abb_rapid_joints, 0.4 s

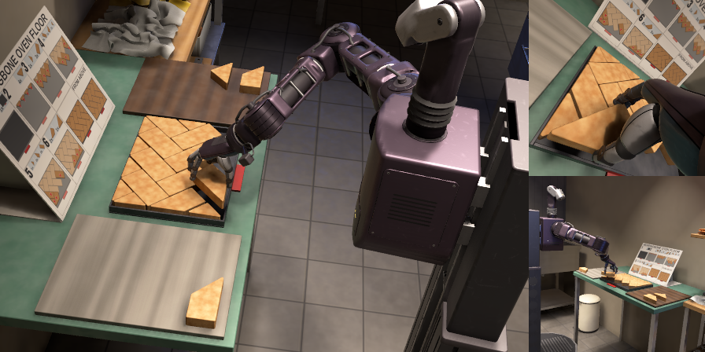R joints 67 65 -93 131 29 -71 84, 430 -203 871, 0 1 -100, 100 -9 0, 68, tips 13 1 105, 20 80 107, 5 84 105, -9 35 47, -18 35 43. Torso joints 662. Base. Camera 158 907 1876, 11 -75 -65, -97 -21 8
MoveAbsJ [67.1,65.4,-93.0,130.9,29.1,-70.7,83.8], vmax, fine, tool0;
g_MoveTo 68.2;
Set_thumb [12.6,1.2,105.2];
Set_index [20.3,80.2,106.8];
Set_middle [4.6,83.8,105.0];
Set_ring [-8.8,35.1,46.9];
Set_little [-18.3,35.1,42.9];
Set_torso [662.4];
Set_base [0.0,0.0,0.0];

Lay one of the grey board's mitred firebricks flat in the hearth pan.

MoveAbsJ [66.2,64.9,-92.9,130.7,27.9,-72.6,86.1], vmax, fine, tool0;
g_MoveTo 53.2;
Set_thumb [12.7,16.8,105.4];
Set_index [17.4,76.3,106.8];
Set_middle [6.3,71.8,104.7];
Set_ring [-8.8,36.1,46.9];
Set_little [-18.0,35.1,42.8];
Set_base [0.0,0.1,0.0];
